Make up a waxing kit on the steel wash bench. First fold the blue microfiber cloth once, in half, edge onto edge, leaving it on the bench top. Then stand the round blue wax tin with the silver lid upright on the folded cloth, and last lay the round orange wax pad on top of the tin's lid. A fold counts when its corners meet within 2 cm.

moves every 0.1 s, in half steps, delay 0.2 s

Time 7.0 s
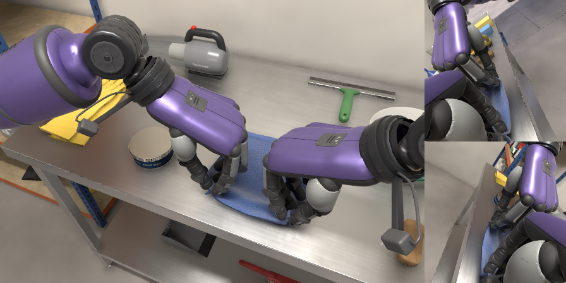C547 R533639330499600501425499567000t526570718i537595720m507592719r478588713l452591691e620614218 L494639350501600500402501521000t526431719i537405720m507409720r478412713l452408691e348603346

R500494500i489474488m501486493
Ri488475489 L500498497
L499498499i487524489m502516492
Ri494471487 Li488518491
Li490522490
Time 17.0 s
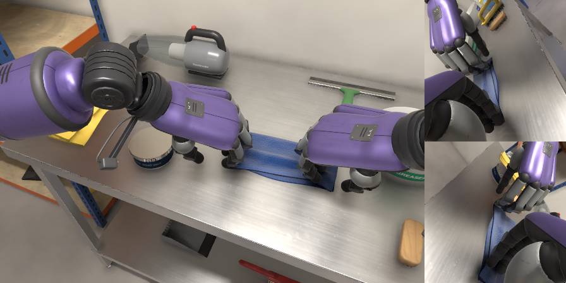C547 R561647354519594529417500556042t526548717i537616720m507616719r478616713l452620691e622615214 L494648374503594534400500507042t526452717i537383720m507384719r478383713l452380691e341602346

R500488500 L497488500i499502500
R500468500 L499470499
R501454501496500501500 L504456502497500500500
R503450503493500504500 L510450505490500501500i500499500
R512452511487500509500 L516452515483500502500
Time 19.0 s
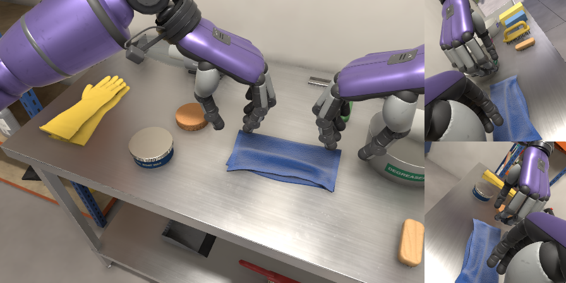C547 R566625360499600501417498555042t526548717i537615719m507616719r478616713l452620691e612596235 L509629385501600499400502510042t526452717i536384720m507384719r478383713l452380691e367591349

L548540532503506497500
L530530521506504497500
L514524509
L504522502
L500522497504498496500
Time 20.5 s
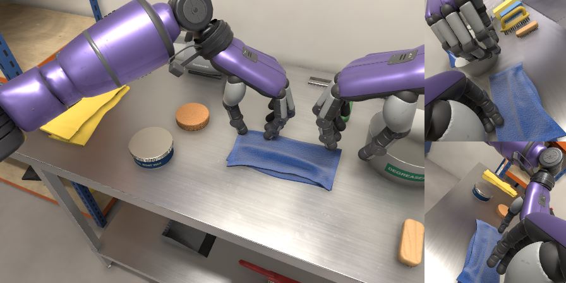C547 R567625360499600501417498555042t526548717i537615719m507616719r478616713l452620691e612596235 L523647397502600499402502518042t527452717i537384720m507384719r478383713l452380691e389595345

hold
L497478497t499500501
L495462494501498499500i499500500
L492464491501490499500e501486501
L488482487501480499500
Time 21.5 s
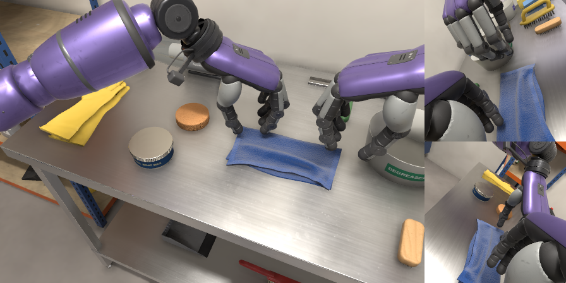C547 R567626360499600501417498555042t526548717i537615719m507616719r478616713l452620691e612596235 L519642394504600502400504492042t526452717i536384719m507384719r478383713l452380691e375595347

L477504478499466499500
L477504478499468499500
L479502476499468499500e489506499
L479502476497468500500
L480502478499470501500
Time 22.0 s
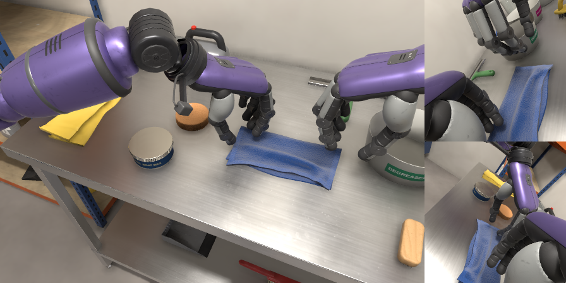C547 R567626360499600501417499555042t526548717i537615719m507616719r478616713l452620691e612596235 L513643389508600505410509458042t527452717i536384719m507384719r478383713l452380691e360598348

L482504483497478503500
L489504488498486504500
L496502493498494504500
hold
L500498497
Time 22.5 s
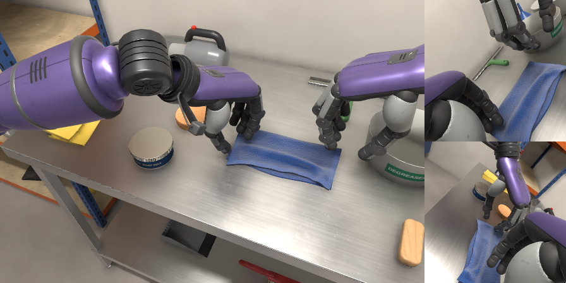C547 R567625360499600501417498555042t526548717i537615719m507616719r478616713l452620691e612596235 L509643385508599507422511438042t527452717i536384719m507384719r478383713l452380691e356599347

hold
L499500499
L499506499
L500514497
L500518497
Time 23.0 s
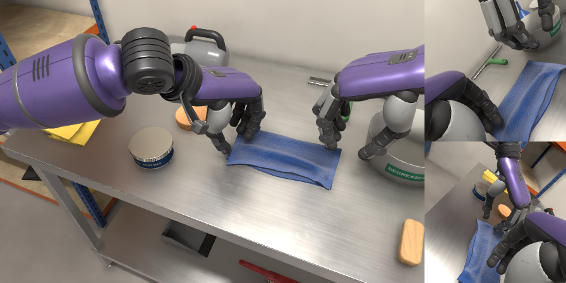C547 R567625360499600501417498555042t526548717i537615719m507616719r478616713l452620691e612596235 L509644385507600506422509439042t527452717i536384719m507384719r478383713l452380691e357599347

L499518499
L499514499
L499512499
L499508499
Li501500500
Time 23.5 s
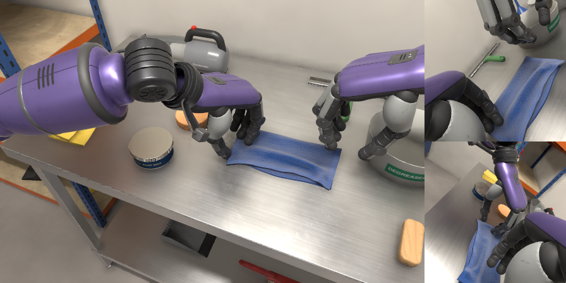C547 R567625360499600501417498555042t526548717i537615719m507616719r478616713l452620691e612596235 L509648385507600506422509439042t527452717i536384719m507384719r478383713l452380691e357602347

Lt499500501
hold
Lt499506501i500495500m500495501r500495500l500495500
L500508500500498500500t499512500i500489500m500489500r500491500l500491500
L501508501500494500500t499514500i500488500m501489500
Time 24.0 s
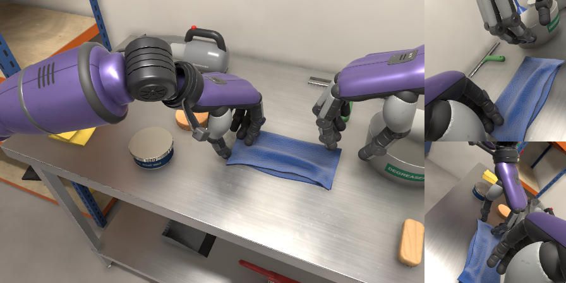C547 R567625360499600501417498555042t526548717i537615719m507616719r478616713l452620691e612596235 L509648385507600506422509439041t526451718i537384719m507384719r478383713l452380691e357601347

L501508504500492500500t500514501i500491500m501491500
L501508504501490501500t500512501
L501508504500490503500t500510501m500498500
L501508501499490501500t500498500i499501500m499500500r500503500l500502500
L500508503500492500500t501486498i499507499m499503499e517506498
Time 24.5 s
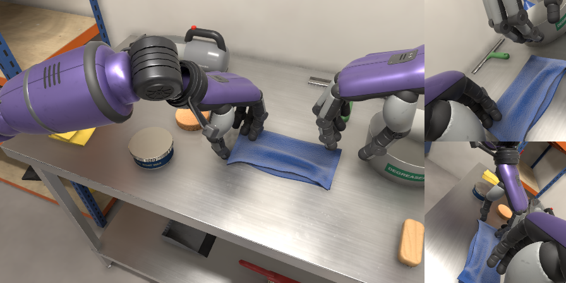C547 R567625360499600501417498555042t526548717i537615719m507616719r478616713l452620691e612596235 L510648386505600505426507433063t526461717i537371719m508371719r478374713l452371691e360601347

L499506501503494500500t503473495i499513498m500507499e514506498
L499506501t503468492i500516497m500509498e514506498
Lt502482496i500510498r500502500l500502500
Lt500498501i500503500m500504500r500504500l500505500
Lt499510504i500498501m500501501r500505500l500506500
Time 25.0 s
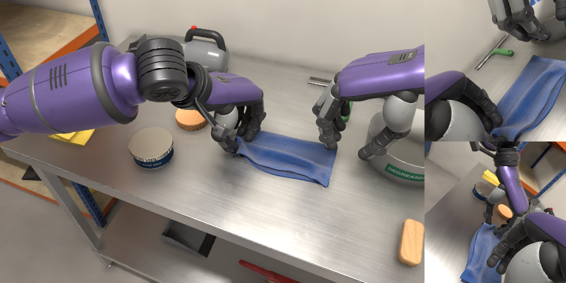C547 R567625360499600501417498555042t526548717i537615719m507616719r478616713l452620691e612596235 L510649387504600505429507429022t528431711i536386717m507380717r478377713l452373691e362600347

Lt499512504i500497502m500501502r500505500l500505500
Lr500504500l500504500
Lt499506502
Lr500502500l500502500
Lt499504501
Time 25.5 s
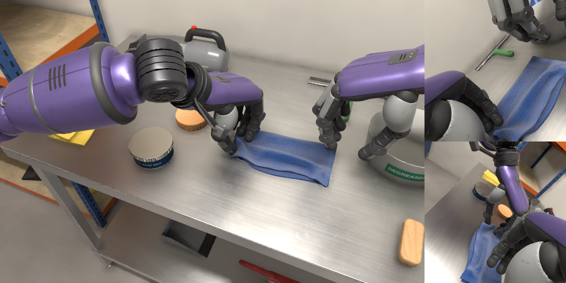C547 R567625360499600501417498555042t526548717i537615719m507616719r478616713l452620691e612596235 L510649387505600506429507430032t527441715i536385718m507382718r478385713l452381691e362600347

L497504497501500499500t500494499i500504500m500503500l500501500
L496502496506500495500t502477493i500512497m500507498
L495500494509500489500t504460484i499522493m500512496r500501500l500501500
L495498491511500488500t504463484i499521493m500512496r500503500l500503500
L495494491508500490500t503475489i500517495m500509498r500504500l500504500
L496494493507500493500i500518494m500505499r500504500l500504500
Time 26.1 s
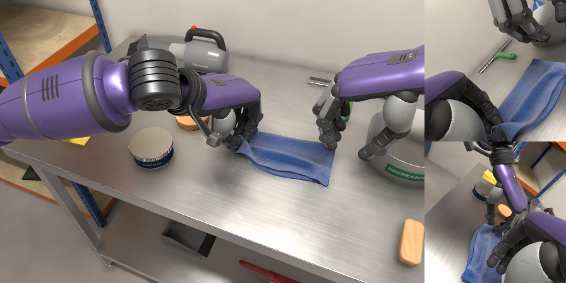C547 R567625360499600501417498555042t526548717i537615719m507616719r478616713l452620691e612596235 L510648387510599511430515430001t528421709i536395716m507392716r478386713l452383691e358602347

L499494496506502495500t503476489i499521493m500505499r500504500l500504500
L499496493506502495500t503476489i499523493m500505500r500504500l500504500
L496496496505500493500t503476489
L497496494503500495500t503474488i499525492m501505499r500503500l500503500
L499496496503500497500t503473487i498526491m501506498r500503500l500503500
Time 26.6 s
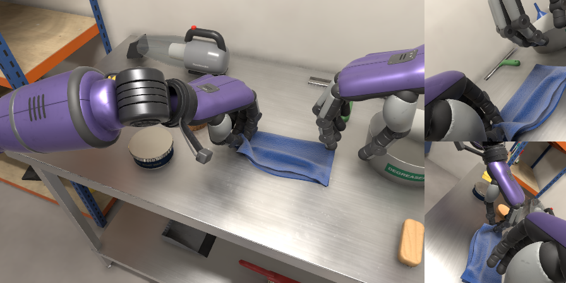C547 R567625360499600501417498555042t526548717i537615719m507616719r478616713l452620691e612596235 L510647387517597518431525432000t529417710i537393718m507400715r478393713l452390691e352606345

L500496494503500497500t503473487r500503500l500503500
L499496496503500497500t503472486i498527491m500507498r500503500l500503500
hold
Lt503471486i498528491
Lt504470485i498528490m500507497r500502500l500501500
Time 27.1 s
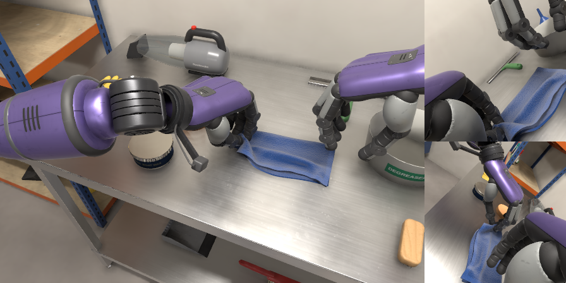C547 R567625360499600501417498555042t526548717i537615719m507616719r478616713l452620691e612596235 L510646386520596521433530432000t529417710i537393719m507401716r478398713l452394691e350609345

Lt504469485i499529490l500502500
Lm501508497
L500492500r500501500
L500482503t503468484i498530489m501508497r500502500l500501500
L500474506l500501500
L501472507i497531489l500501500
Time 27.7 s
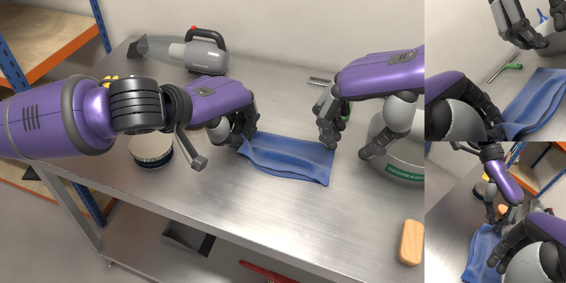C547 R567625360499600501417498555042t526548717i537615719m507616719r478616713l452620691e612596235 L510646387520596521432529432000t529417711i538394720m507403716r479400713l452397691e350609345

L501478504t503467484m500508497l500501500e515486505
Lt503467483r500501500l500501500
L500496497t503466483i498532488l500502500
Lm501509496r500502500
hold
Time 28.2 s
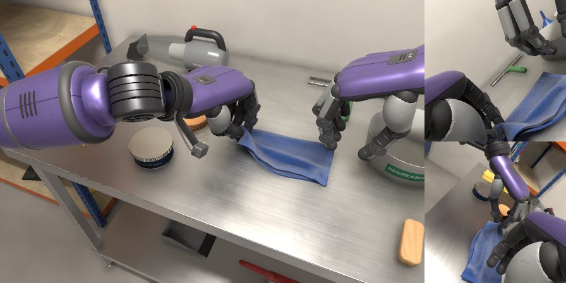C547 R567625360499600501417498555042t526548717i537615719m507616719r478616713l452620691e612596235 L510641389520596521432529432000t529417712i537393720m507404717r479402713l452398691e351605346

hold
R485506495506502497500 Lt503466482
R469516493512502492500
R451526487521500487500
R441530485526500484500
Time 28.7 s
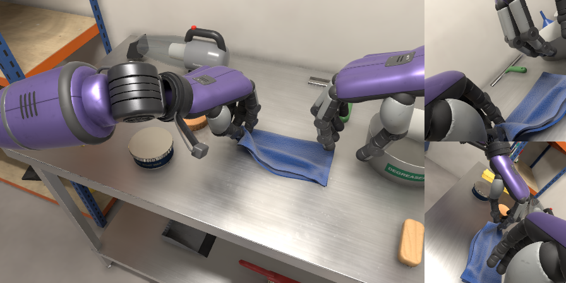C547 R565627360500600504417498556042t526548717i537615719m507616719r478616713l452620691e613597234 L510641389520596521432529432000t530417712i539393720m507405717r479404713l452400691e351605346

R436536482528500486500
R434538484528500486500
R437538487528498489500
R444534486523496490500
R461528489516496494500
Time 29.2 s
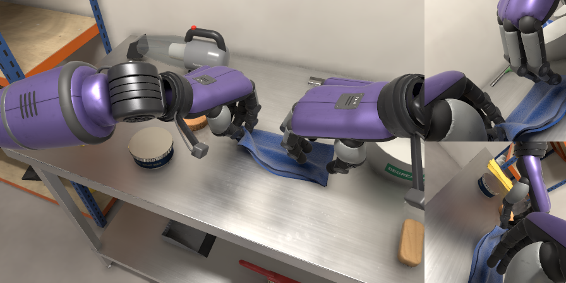C547 R550636358516595528418497558042t526548717i537615719m507616719r478616713l452620691e618609224 L510641388520596521432529432000t530417712i539393720m507405717r479404713l452400691e351605346

R473524494509498498500
R486524499503498500500
R493524501e490510507
R499522501
R499518501
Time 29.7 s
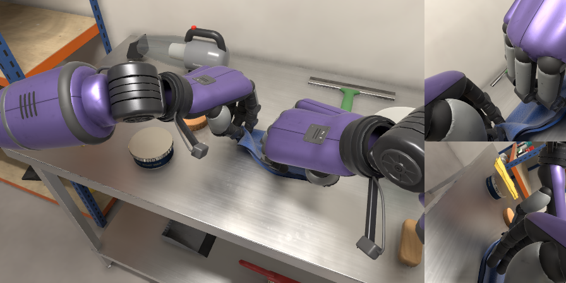C547 R542643358522589539418495557042t526548717i537615719m507616719r478616713l452620691e617617219 L510641388520596521432529432000t530417712i539393720m507405717r479404713l452400691e351605346

R497522500
R496520501
R497512500
Ri500502501
hold
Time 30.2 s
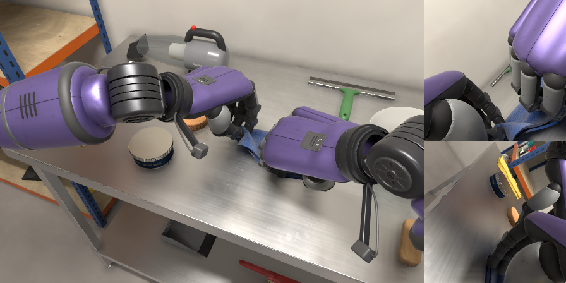C547 R542648359520590539417494556041t526548717i536614719m507616719r478616713l452620691e617619218 L510641388520596521432529432000t530417712i539393720m507405717r479404713l452400691e351605346

hold
Ri501503501 Lt502471486i497530489m500507497
Ri501504501 Lt501476490i497527491m500505498
L500496503t500482493i497523493m500503499l500501500
L501496507t499488495i498521493m501502499r500501500
Ri501504501 L504496510t499494498i498518495m500501500l500502500
Ri501505501 L504496510t498500500i499515496m500499500
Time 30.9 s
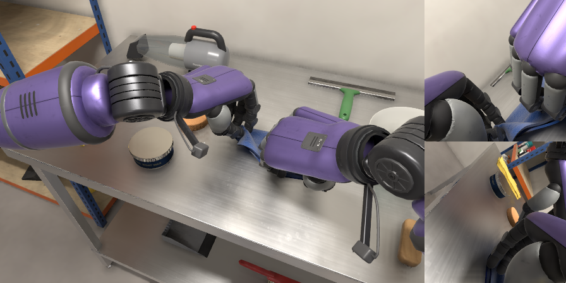C547 R542648359520590539417494556041t526548717i537614719m507616719r478616713l452620691e617619218 L510641389520596521432529432000t529417713i538393721m507405717r479404713l452400691e351605346

L502494509t498506502i499511497m500498501
L502494509t498506502i499509497m500498501
L502494509t499504502
Ri500504501 L504494510t500502501i499504499
L504494510m500499500
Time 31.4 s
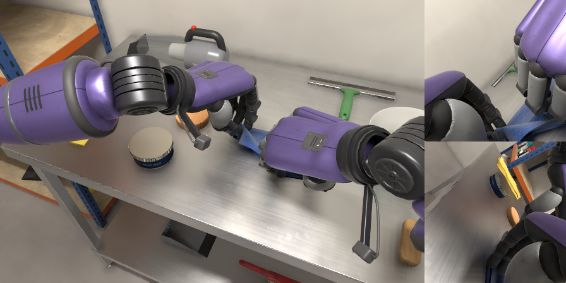C547 R542648359520590539417494556042t526548717i537615719m507616719r478616713l452620691e617619218 L511640392520596521432529432000t527426716i537399720m507402718r479405713l452402691e352604346

L502496509r500501500
L502496509t501500500
Ri501504501 L502496509
L501496510
L502496509
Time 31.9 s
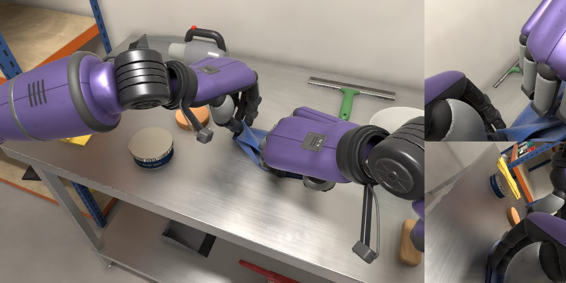C547 R542648359520590539417494556042t526548717i536616719m507616719r478616713l452620691e617619218 L512639395520596521432529432001t526428717i536400719m507401719r479406713l452402691e353603346

L501496504
hold
hold
Lt500501500
Ri501503501
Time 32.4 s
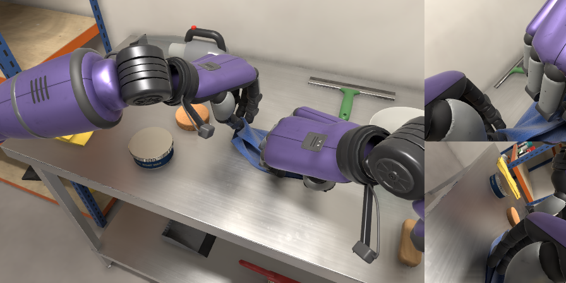C547 R542648359520590539417494556042t526548717i537616719m507616719r478616713l452620691e617619218 L513639397520596521432529432001t526428717i536401719m507401719r479406713l452402691e354603346

hold
Lt500499500i500501500
L502504496t501496499i500502499m500501500
L503516492t501493498i500504499
L505524488t501493498
L502524485m500501500
L500518482
